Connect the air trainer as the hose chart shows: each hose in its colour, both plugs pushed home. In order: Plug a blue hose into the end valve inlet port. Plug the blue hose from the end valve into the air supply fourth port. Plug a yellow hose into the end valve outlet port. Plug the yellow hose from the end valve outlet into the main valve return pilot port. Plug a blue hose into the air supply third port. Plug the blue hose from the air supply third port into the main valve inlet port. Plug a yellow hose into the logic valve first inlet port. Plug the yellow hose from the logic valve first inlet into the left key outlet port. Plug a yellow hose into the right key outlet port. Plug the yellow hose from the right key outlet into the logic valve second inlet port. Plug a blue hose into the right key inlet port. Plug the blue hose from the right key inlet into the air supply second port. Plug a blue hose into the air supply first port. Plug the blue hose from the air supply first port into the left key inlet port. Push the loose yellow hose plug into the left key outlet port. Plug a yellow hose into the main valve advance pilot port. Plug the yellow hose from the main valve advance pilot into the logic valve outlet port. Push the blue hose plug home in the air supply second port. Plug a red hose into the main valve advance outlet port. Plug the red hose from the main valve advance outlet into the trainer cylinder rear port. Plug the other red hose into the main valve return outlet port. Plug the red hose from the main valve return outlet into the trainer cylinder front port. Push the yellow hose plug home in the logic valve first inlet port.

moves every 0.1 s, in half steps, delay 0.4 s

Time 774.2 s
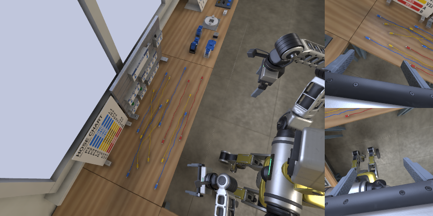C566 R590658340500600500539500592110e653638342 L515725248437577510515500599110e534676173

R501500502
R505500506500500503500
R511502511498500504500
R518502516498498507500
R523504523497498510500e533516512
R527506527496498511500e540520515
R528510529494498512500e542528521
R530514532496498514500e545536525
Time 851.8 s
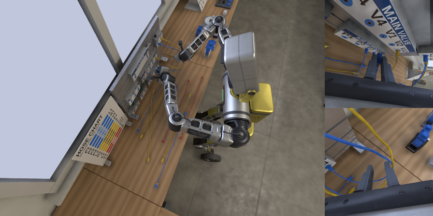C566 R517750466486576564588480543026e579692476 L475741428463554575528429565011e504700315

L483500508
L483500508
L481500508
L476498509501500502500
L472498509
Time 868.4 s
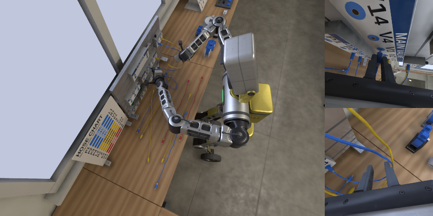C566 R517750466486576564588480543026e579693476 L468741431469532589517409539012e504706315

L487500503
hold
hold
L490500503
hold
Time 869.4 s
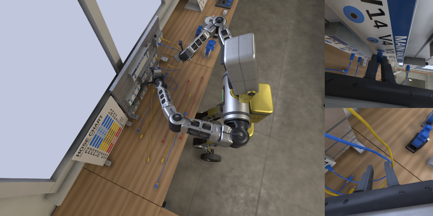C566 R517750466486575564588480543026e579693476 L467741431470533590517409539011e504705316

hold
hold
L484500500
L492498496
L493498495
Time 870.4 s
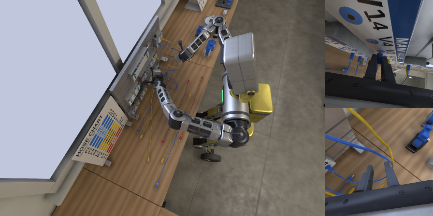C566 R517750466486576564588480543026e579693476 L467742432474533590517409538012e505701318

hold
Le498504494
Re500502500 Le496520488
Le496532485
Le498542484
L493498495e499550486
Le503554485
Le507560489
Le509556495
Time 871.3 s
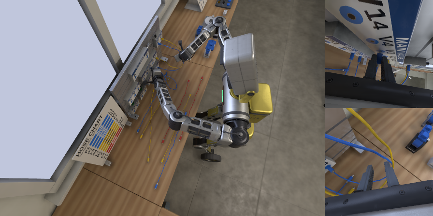C566 R517750466486576564588480543026e579694476 L467742432473533590517409539012e505703317

hold
hold
hold
L490496490
L489494489
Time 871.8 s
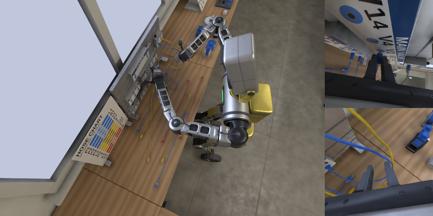C566 R517750466486576564588480543026e579693476 L467742432473534590517409539012e506717315

L489494489
hold
hold
hold
L485498497
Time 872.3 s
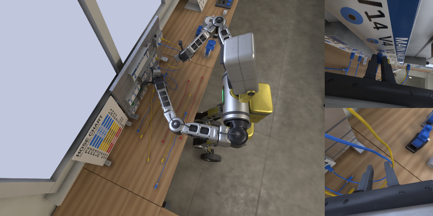C566 R517750466486576564588480543026e579693476 L467741432474534590517409539012e506718314

L482496499
hold
hold
L477496500
L473496501
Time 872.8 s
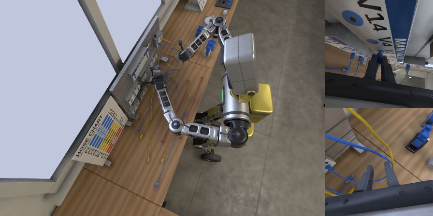C566 R517750466486576564588480543026e579693476 L467741431474534590517409539011e506718314

L473496501
hold
hold
L482498499
hold
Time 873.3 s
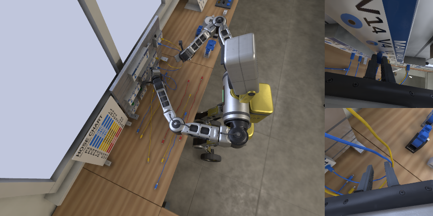C566 R517750466486575564588480543026e579693476 L466741431475534590517410539012e506718315

L478498502
L475498504
L484498500
L493498495
L497498492
hold
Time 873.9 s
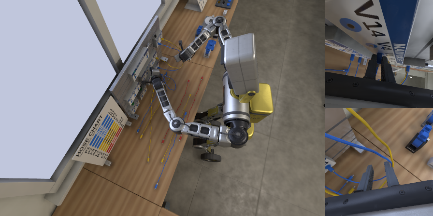C566 R517750466486575564588480543026e579693476 L465741432474534590517410539012e506718315

hold
L498498494
L499498493
hold
L501498492
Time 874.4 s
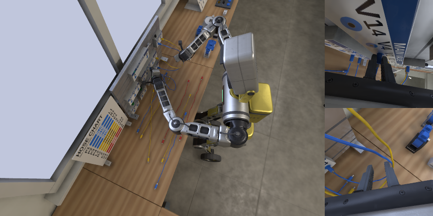C566 R517750466486576564588480543026e579693476 L465741432473533590517409539012e506717315

hold
hold
L501498494499500498515
hold
L501498494500500500500
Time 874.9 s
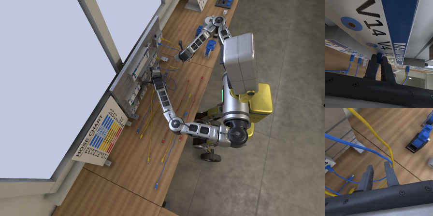C566 R517750466486576564588480543026e579693476 L465741432472533590517409539012e506717314

hold
R499500498 L502500499
R498498497500502500500 L504496486
R493496495501504502500 L508492471499498498500
R489494489500506503500 L510488449490492497500
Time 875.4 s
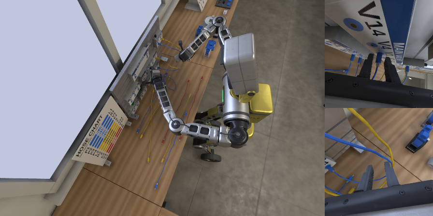C566 R517750466486576564588480543026e579693476 L465741431472533590517409539027e505717313

R485494481500508503500 L510490431483484495500
R480492475500510503500 L495502420479478496500
R475490469500514503500 L482516415475474494500
R476490466500516503500 L476526415474472493500
R476490463499514506500 L474530416474472493500
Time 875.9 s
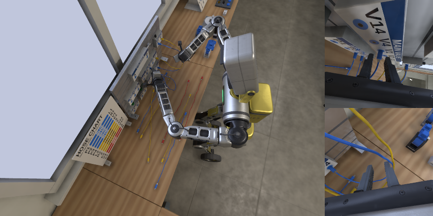C566 R516750465487575564590481540026e576692475 L467739424470536588515411542027e504718306

R480490462499514506500 L474532416474474493500
R482492461499516506500 L473532414472474494500
R483494460500516503500 L473532414472472494500
R484494457500514503500e455478469 L473532417474472493500
R488496456499514506500e457472465 L473530417474474493500
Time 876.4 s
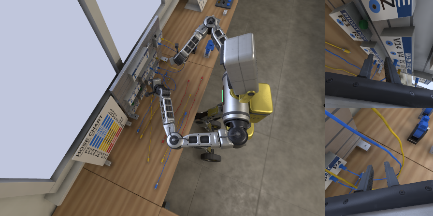C566 R510747456492575566595484529026e563689470 L463743401454556569498422562027e502717293

R493498455499514506500e462470464 L474530416472474494500
R498502456498516504500e463474463 L476530415472472494500
R501502456499516506500e466484466 L476530415474472493500
R505504455501514504500e470486468 L476528415474472493500
R511508456500514503500e471484467 L477528416474472493500
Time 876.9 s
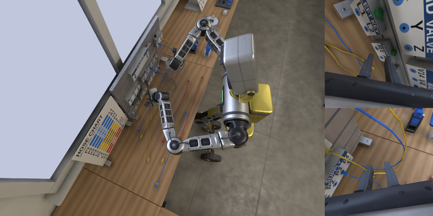C566 R505745445499575566598489515026e550684462 L456752378444573540475440576027e502713286

R515510458498516504500e476492473 L477528416474474493500
R519510460499516506500e479498476 L479526415472474494500
R523514461499514506500e481496476 L479528415472472494500
R524514463498514504500e482486471 L479530418475472494500
R527514466500516503500e484490477 L481536421475474494500
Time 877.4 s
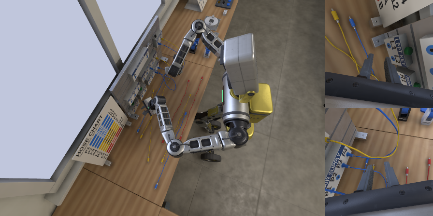C566 R506746432505575566600493500026e541679452 L449760354443582505451462579027e502711283

R528514468500514503500e485502481 L483540424474474493500
R525514473500512503500 L486546434475474494500
R520512480500510503500 L490550449476476496500
R513508487498506501500 L494542469482482496500
R509506493498504501500 L500528487490490497500
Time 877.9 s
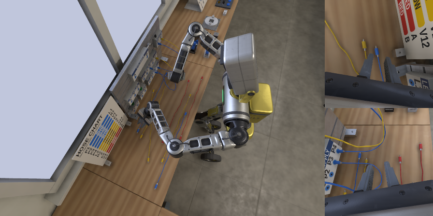C566 R512749423510576564599497487026e536677445 L444767333451583474432482571027e502712284

L500514497494496499500
hold
L500500500500500500500
hold
L500500500
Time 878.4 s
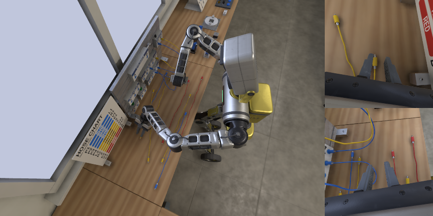C566 R518753417515577563598500478026e534679443 L441779319463577448418500557027e502717292

L501508502
L504518502500502500500
L503528500501504502500
L503532500
L503530500
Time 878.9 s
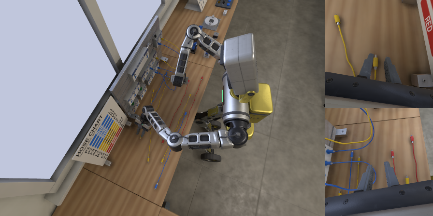C566 R518753417515577563597500478026e533679443 L441780319464576447418500557027e502718293

L501522502
L500512500
hold
hold
L502502499502502499474
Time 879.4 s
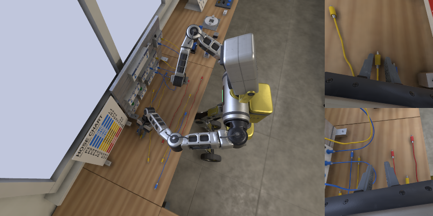C566 R518753417515577563597500478026e533679443 L442787319462577448419500558027e503721293

hold
hold
hold
hold
hold
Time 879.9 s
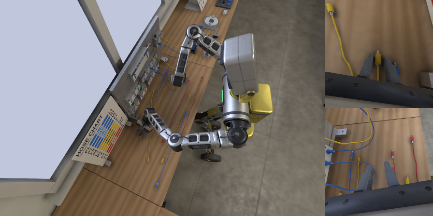C566 R518753417514577562597500478026e534679443 L443788319462577448419500559013e503722293

R494498489 L495496494
R485496474 L491490482
R469496451 L483486462
R454500435e463494427 L476486447
R434512435e461496411 L467490429
R419524442 L460492414
R411540458 L457494407
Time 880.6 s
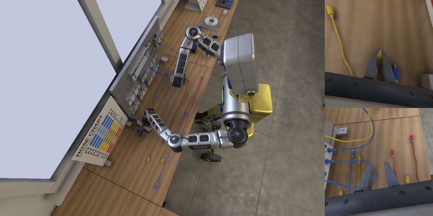C566 R516752414514577562597500478026e532679440 L442787318462577449419500559012e503721291

R408550473 L457496407
R410560482 L460496407
R415568486 L460496410
R430572492 L464498422
R446572496 L473500437
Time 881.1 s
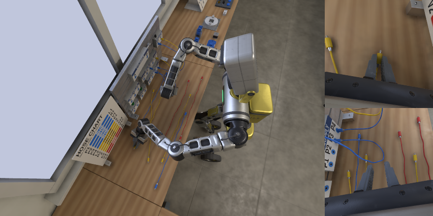C566 R500756399515577563597499477026e522683420 L434785300462577449419499559012e504718280

R469558499 L481500456
R488540501 L487500474
R497520502 L495500491
hold
hold
